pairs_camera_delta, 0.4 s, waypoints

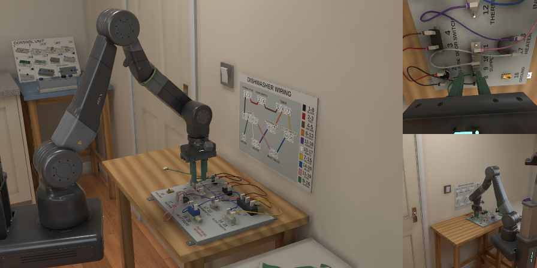R -8 147 1566, 1 94 33, -88 17 -44, 26. Base. Camera 723, -1 -94 -34

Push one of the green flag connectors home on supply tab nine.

position x=-3 y=-17 z=+0 rotation rx=+0.4 ry=+0.0 rz=+0.1 grip=-1 | base forward=+0 left=-1 turn_left=+0.0
